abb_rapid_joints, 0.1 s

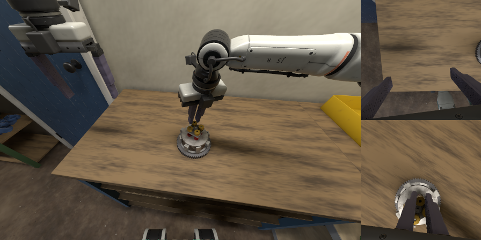R joints 105 25 -96 101 -86 82 -121, 477 -53 124, 19 6 -98, 29 -96 0, 18. L joints 139 42 -125 90 -56 93 -143, 463 269 252, 0 0 -100, 0 -100 0, 128. Torso joints 305. Base. Head 0 46. Camera 150 0 456, 70 0 -72, 0 -100 0
T_ROB_R: MoveAbsJ [105.0,24.9,-95.9,100.6,-86.5,81.7,-121.2], vmax, fine, tool0;
T_ROB_R: g_MoveTo 18.1;
T_ROB_L: MoveAbsJ [139.4,42.4,-124.9,90.0,-55.8,92.7,-142.6], vmax, fine, tool0;
T_ROB_L: g_MoveTo 128.0;
Set_torso [305.3];
Set_base [0.0,0.0,0.0];
Set_head [0.0,45.8];

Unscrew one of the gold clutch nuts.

T_ROB_R: MoveAbsJ [102.2,27.3,-93.1,99.6,-84.3,80.5,-152.9], vmax, fine, tool0;
T_ROB_R: g_MoveTo 0.0;
Set_base [-0.1,0.0,0.0];
Set_head [0.0,45.6];
